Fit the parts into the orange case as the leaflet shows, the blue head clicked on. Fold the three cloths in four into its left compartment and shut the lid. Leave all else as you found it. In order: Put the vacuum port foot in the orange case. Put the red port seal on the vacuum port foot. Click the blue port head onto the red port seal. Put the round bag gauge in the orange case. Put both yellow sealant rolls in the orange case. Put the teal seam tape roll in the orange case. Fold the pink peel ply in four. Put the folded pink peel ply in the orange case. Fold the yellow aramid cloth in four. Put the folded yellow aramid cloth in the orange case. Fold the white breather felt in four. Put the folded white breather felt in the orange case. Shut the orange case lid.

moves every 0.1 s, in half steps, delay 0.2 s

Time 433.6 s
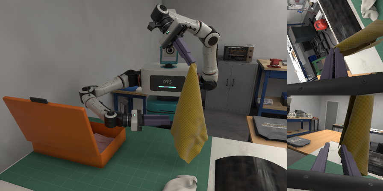C520 R529610470600504504504501400031e420600529 L548542456545569444450572548003e581522523

R516498503
R515500505
R516500510
R516500510
R514500509
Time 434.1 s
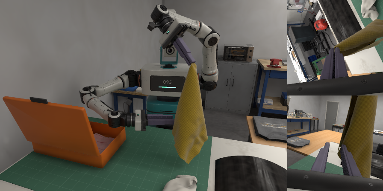C520 R533610470600503504504500400031e421599527 L548542456545569444450572548003e581522523

R510500508
R507500505
R504500501
hold
hold
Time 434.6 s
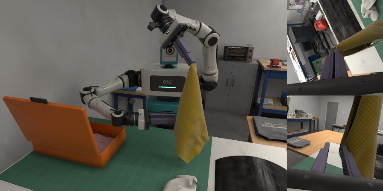C520 R537610472600503504504500400031e421600527 L548542456545569444450572548003e581522523

hold
hold
hold
hold
hold
hold
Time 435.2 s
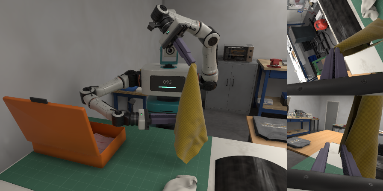C520 R537610472600503504504500400031e421600527 L548542456545569444450572548003e581522523

hold
hold
hold
hold
hold
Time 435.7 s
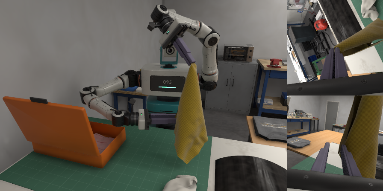C520 R537610472600503504504500400031e421600527 L548542456545569444450572548003e581522523

hold
hold
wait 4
R500500500500500500469
hold
hold
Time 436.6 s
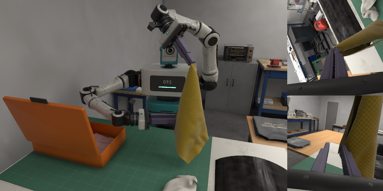C520 R537610472600503504504500400031e421600527 L548542456545569444450572548003e581522523

hold
hold
hold
hold
hold
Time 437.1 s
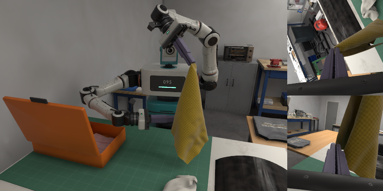C520 R537610472600503504504500400002e421600527 L548542456545569444450572548003e581522523

hold
hold
hold
hold
hold
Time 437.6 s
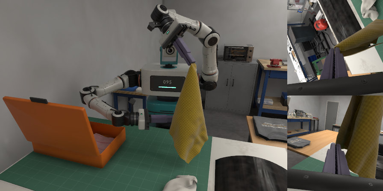C520 R537610472600503504504500400002e421600527 L548542456545569444450572548003e581522523

hold
hold
hold
hold
R496500505501502503500 L500500500498498506500
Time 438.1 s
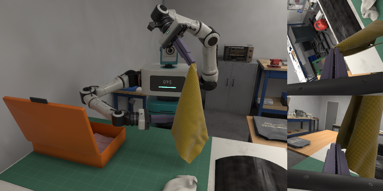C520 R537610472600503504504500400002e421600527 L548542456545569444450572548003e581522523

R492498510501504504500 L499502502496496511500
R489494513500504506500 L501502503493494519500
R486490516499506508500 L501502503492490523500
R486490516500508511500 L502502501491490525500
R484492516501508509500 L500502500491490525500
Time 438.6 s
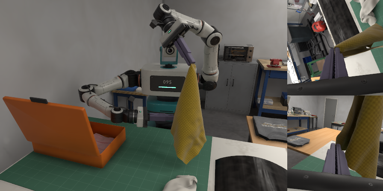C520 R535609475600507501501500400002e419598529 L548542456540572442441568543003e584521523

R482492515501506509500 L500504500491490526500
R482490515500506511500 L500504500491490525500
R482490515500508511500 L500504500491490525500
R482490515499508508500 L500504500491490525500
R481490512499506508500 L500504500491490525500
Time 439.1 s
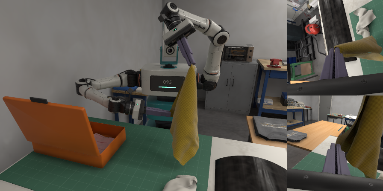C520 R530606479598517494494500400002e413590537 L548543456528575440422555531003e593520523

R480490510501506509500 L498504499491490525500e531496509
R480490510502508511500 L499504497495490526500
R479492512500508513500 L500506500500490525500
R478490509499506515500 L500508500504488525500
R476490508501506515500 L499508497508488524500
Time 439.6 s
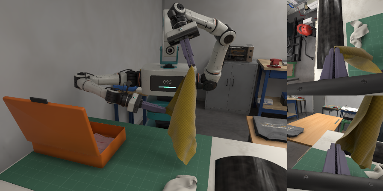C520 R525604482596526486486500401002e409583545 L548544456516576437409536520002e602520524

R476490508501508515500 L498510499508490524500
R476490508499508515500e493466532 L498510499508490524500
R475488510499506515500 L498510499508488526500
R473488510501506515500 L499510497506488525500
R473490510501506515500 L499512497507490524500
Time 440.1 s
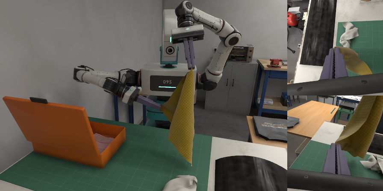C520 R518601485590538480480497402002e407575553 L547547456504582443401512511002e607521522

R473490510499508515500 L498510499508490524500
R473488510499508515500 L498510499508488524500
R475486510501506515500 L497510497508488526500
R476486508501506515500 L497512497508490526500
R476488507499508515500 L499512497507490524500
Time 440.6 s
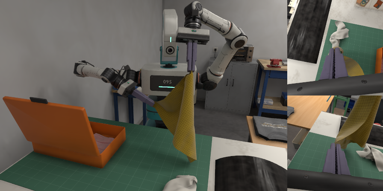C520 R511598488582550474473494404002e405569561 L547550456490585449401488500002e614524520

R476488508499508515500 L499512497507490524500
R476486508501508515500 L497510497508490526500e530512500
R478484507501506515500 L497510497508488526500
R479484505501506515500 L497510497507488524500
R481484506500506513500e506478513 L497512497508490524500
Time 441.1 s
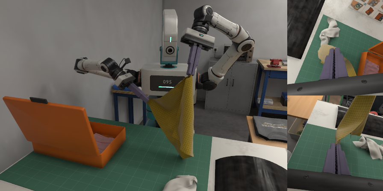C520 R504594490572562469468490406002e406566566 L546553455474584453407465488002e623528518

R481484506499508515500 L497512497508490524500
R482484504500510517500 L499512497514490520500
R480482503502510518500 L498512499521492514500
R480482502502510518500 L496514499524492511500
R480482502502512518500 L496514499526492511500
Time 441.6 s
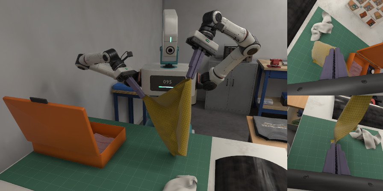C520 R499589492560571464462485409002e407560569 L545556454461582459418448474002e630532517

R482480502502512518500e513478492 L498516499526492511500
R482480502502512518500e512480489 L498516499524492511500
R480480502502510518500e515476488 L496514499524492511500
R480478502502510518500e515476486 L496514499524492511500
R482480502502512520500e519474488 L496514499524492511500
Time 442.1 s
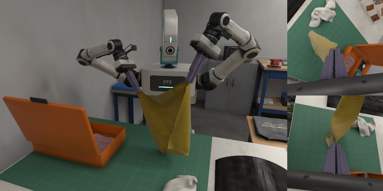C520 R493584492543581460456480413002e411553568 L544560454455586476426449456002e628535512

R483478500502512520500e520474486 L497516497526492511500
R484476498502510518500e521476482 L497516497526494511500
R482476498502510518500e522472485 L495514496524494511500
R484474498502512518500e527468490 L493514495524492511500
R483474500502512518500e526472486 L494514498526492511500
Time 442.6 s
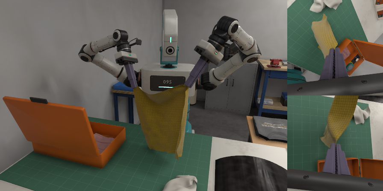C520 R488578492524588458451474417002e416546564 L543564453447584493435454439002e627539507

R484474498502512520500e526476480 L495516496526492511500
R486474497502510518500 L494514494524492511500
R490480499502508513500 L495512496518494509500
R492486499500506511500 L496508499513496507500
hold
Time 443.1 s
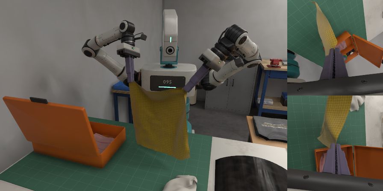C520 R484570492505591459447468421002e423539560 L542568452439579508444464425002e626544501

hold
hold
hold
hold
hold
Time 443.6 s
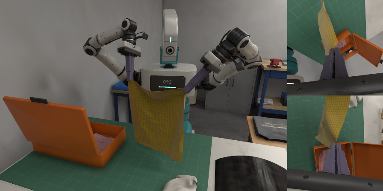C520 R483569492501591459447466422002e425536559 L541569452437577510446466423002e626546500

hold
hold
hold
hold
hold
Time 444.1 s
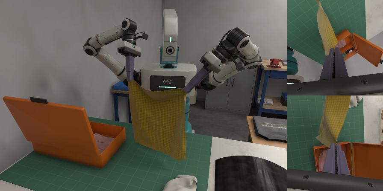C520 R483569492501591459447466422002e425536559 L541569452437577510446466423002e626546500

hold
hold
hold
hold
hold
hold
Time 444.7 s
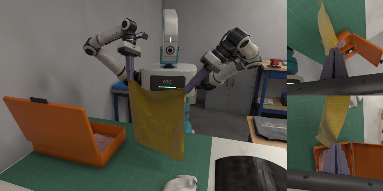C520 R483569492501591459447466422002e425536559 L541569452437577510446466423002e626546500

hold
hold
hold
hold
R497498501503502499500 L506500496504500501500
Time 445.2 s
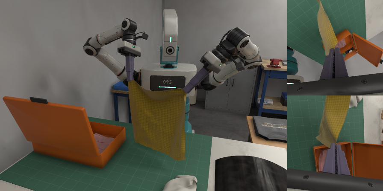C520 R483569492501591459447466422002e425536559 L541569452437577510446466423002e626546500

R495498502505502498500 L513500494508500503500
R496500501506500496500 L513500492510502501500
R496500501504500495500 L512500491508502501500
L506500496
L503500499502500501500
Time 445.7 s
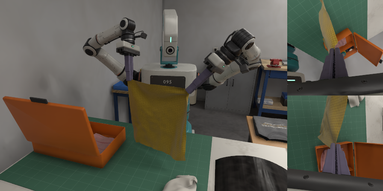C520 R482569492503592462446470421002e425537559 L544569450436576515446470422002e625547499

hold
R502500501502500501500
hold
hold
hold
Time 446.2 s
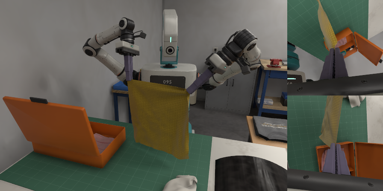C520 R482569492504593463446471421002e425537559 L544569450436575516446471421002e624547498

hold
hold
hold
hold
hold
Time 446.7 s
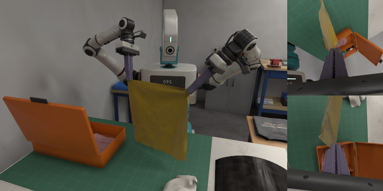C520 R482569492504593463446471421002e425537559 L544569450436575516446471421002e624547498

hold
hold
hold
hold
hold
hold
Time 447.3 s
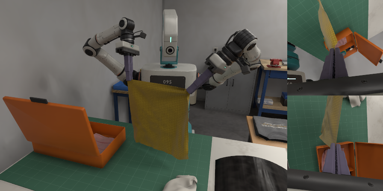C520 R482569492504593463446471421002e425537559 L544569450436575516446471421002e624547498

hold
hold
hold
hold
L500500500503500503500
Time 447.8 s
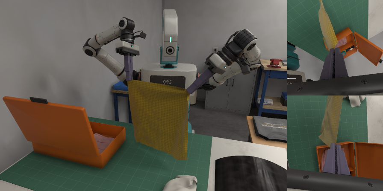C520 R482569492504593463446471421002e425537559 L544569450436575516446471421002e624547498

R498500499503502499500 L500502500508502507500
R498500499503502497500 L499502502513504511500
R500500500506500496500 L497502501516504514500
R500500500506500496500 L497500501518504515500
R500500500505500498500 L497500501518504515500
R500500500505500498500 L497502503518506515500
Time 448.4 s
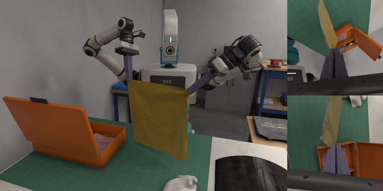C520 R482569492506594466445474421002e425537558 L544569450431568524446474420002e624551495

R499500502505500498500 L497502501518506515500
R500500500503500497500 L497502501518504515500
R500500500504500495500 L497500501518504515500
R500500500506500496500 L499498502518504515500
R498500499506500496500 L497500501516504514500
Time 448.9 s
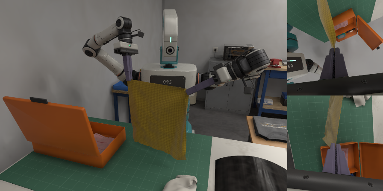C520 R482569492508595470444479420002e425538557 L543570450424552538446480418002e622558491

R500500500505500498500 L500500500516504516500
R499500502505500498500 L500500500517506517500
R499500502505500498500 L500500500518504515500
R498500499506500496500 L498500499517504512500
L500500500513504511500
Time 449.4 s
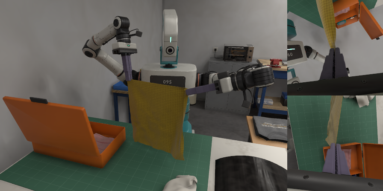C520 R482569493512596475444485419002e425538555 L543569451419534548445486418002e620566487

R500500500503500499500 L500500500509502510500
hold
L502500501502500501500
hold
hold
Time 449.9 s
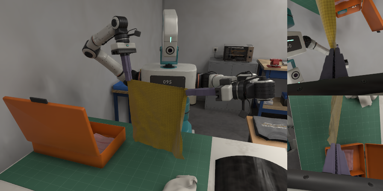C520 R482569492514596478444489418002e425539554 L543570451418521553444489418002e620571485

hold
hold
hold
hold
hold
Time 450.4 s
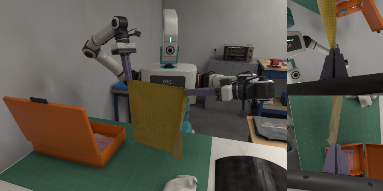C520 R482569493514596478444489418002e425539554 L543570451418521553444490418002e619571485

hold
hold
hold
hold
hold
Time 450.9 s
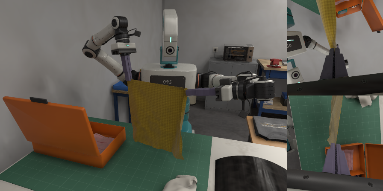C520 R482569493514596478444489418002e425539554 L543570451418521553444490418002e619571485

hold
hold
R509502486 L511500487500494500500
R521502471 L522500474500488500500
R530502462 L531502466500482500500
R533504461 L532504463501478498500
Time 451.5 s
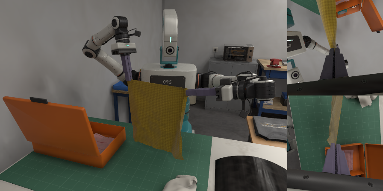C520 R482569492514596478444489418002e426538553 L543570450417521552445490417002e620571485

R528506468 L528506468499476497500
R522508474 L522508474499474497500
R515510482 L516508480499474497500e559494531
R510512489 L512510485499476497500e554492534
R505518498501500498500 L505518493500482500500
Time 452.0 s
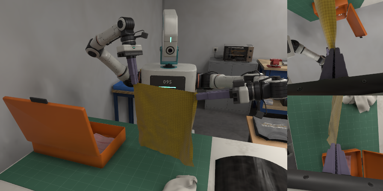C520 R490570482514597478444489418002e433536546 L551571441409522534464490407002e631571490

R500524506e489504507 L499524502500486500500
R492532516 L493532514
R486534527 L489534526
R480528533502502501500 L480530533501500498500
R476520538504500501500 L474520538503500499500
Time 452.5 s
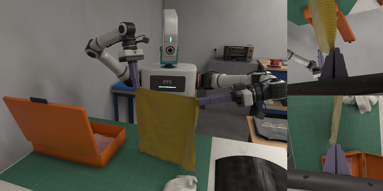C520 R491576482514596478444490418002e431538546 L552577440405523519478490403002e643572497

R475516540504500501500 L478514539
R477514541504500501500 L480516540501500498500
R486518540504500501500 L486520540501502496500
R494524540504500499500 L495524539501504496500
R501528539504500499500 L504528537501504496500
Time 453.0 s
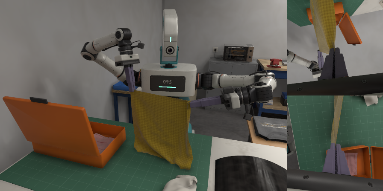C520 R485582492514597480443491418002e422542553 L546583450405524519479491403002e649574502

R506530538504500501500e490506518 L508532539500504494500
R511532536504500501500e495502515 L511532536501504492500
R514532532504500499500 L517530531501506492500
R517532529504500499500 L520532528500506494500
R520532528504500501500 L520534526501506492500
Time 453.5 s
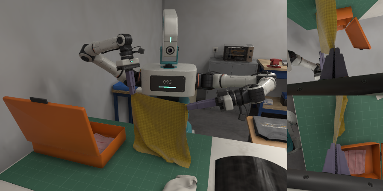C520 R486590503513598482443493418002e418545558 L546591461407529522475493403002e654576506

R522532529504500501500 L522534527499506491500
R524534528504500499500 L524532528499506491500
R522534527504500499500 L525534526499506491500
R522534527504500499500 L523534525499506491500
R522534527504500499500 L523534525499506491500
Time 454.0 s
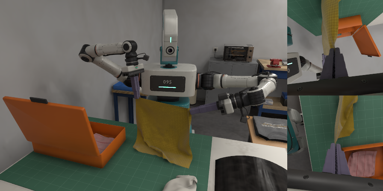C520 R491599511513598486443495418002e418545557 L552600469411536527470495405002e658578511

R522532527504500501500 L523534525499506491500
R520532526504500501500e510488495 L522534527500506489500e508498513
R520534526 L522534527500506489500
R520534526503500499500 L520534526499506491500
R522534527504500499500 L521534524499506491500
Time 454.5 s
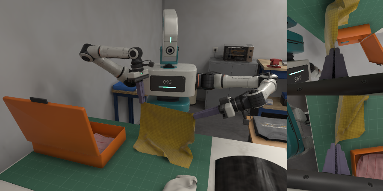C520 R497609518512599489443497418002e420544555 L559609476416544531464497407002e661579515

R522532527 L523534525499506491500
R521532524504500501500 L523532525499504491500
R517526519 L516526521499504491500
R511518512503500499500 L511518512
R504510508 L506510506
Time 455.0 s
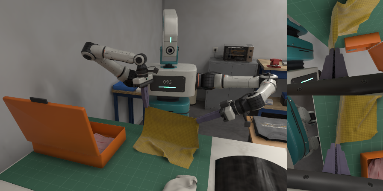C520 R503618525511599492443499418002e424541551 L565619483421551534460499409002e664581519

L501502503501502498500
hold
L501500498500500500500
L500500500
hold
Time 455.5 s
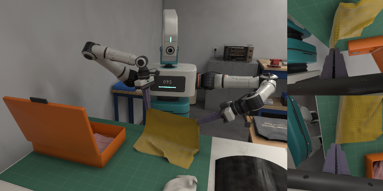C520 R505621527512599493443500418002e425541550 L566621485423553536458500409002e664582519

hold
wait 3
R503500503503500499500 L507500505503500499500
R508500507506498496500 L511500512505500498500
R513500511508496494500 L517500519508500494500
R515500512511496493500 L520500522511498493500
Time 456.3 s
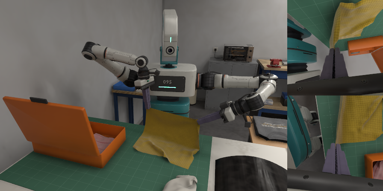C520 R505621528512599493443501418002e425541550 L567621485423553536458501409002e665582520

R514500514511496493500 L522500523513498494500
R514500514512496491500e499506496 L521500524513500494500
R516500514512496491500e499508491 L523500525513500494500
R516498514511496493500e501510485 L523500525513500494500
R516500514513494494500e501508485 L521502524513500494500
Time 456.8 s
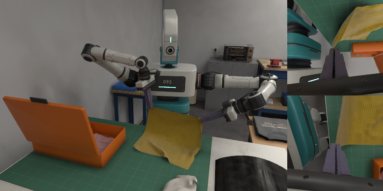C520 R509621531518598503447513416002e425543548 L572621491426553540460512409002e667583524

R514500514513494492500e498510487 L521500524511500493500
R514500514512496491500e498512487 L521500524511500493500
R514498514509496493500e498512487 L521500524511500493500
R511498510508496494500e500510489 L517500519510500495500
R508500507508498496500e501508492 L511498512508500496500
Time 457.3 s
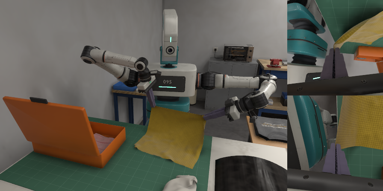C520 R513620535525596515452526416002e425546544 L578621498428553546461525411002e669585529

L506500506
hold
hold
hold
hold
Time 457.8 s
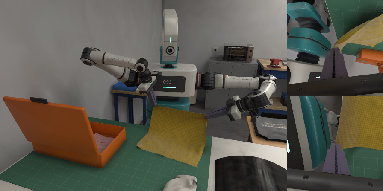C520 R515620536527594520454531417002e425547542 L581621501430552548462531413002e670586531

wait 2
R500486500501500498500 L500494500503500499500
R502470501502500494500 L500488500503500497500
R501460498503502492500 L500484500505500498500
R499460496503502491500 L500486500505500498500
R498470493501500492500 L499490497503500497500
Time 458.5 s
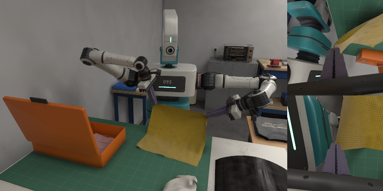C520 R515616536530593521455533417002e424548543 L581619501431552549463533413002e670585530

R497484490 L498494495501502498500
R494498487492502504500 L497500490491502501500
R491508482485502512500 L493506483483502505500
R489516477482500515500 L490508473478502507500
R488526473484500516500 L487512466478502507500
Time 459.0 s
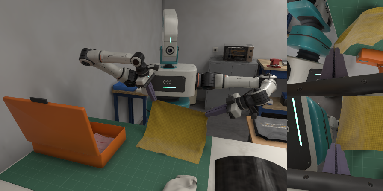C520 R514611533532593517454531417002e421549546 L580618499431554549462531413002e669584528

R486536468484500516500e521478495 L483516458479502505500
R485540465482500515500 L482520455479502505500
R487538470485500512500 L485518463483500505500
R492530480489500507500 L488512473489500502500
R495516490 L495506485493500502500
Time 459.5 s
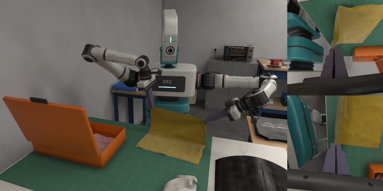C520 R510620525518598502451511413002e426543545 L576622489429558539459511410002e667583524

hold
R500500500 L500500500
R500500500499500502500
R500500500
hold
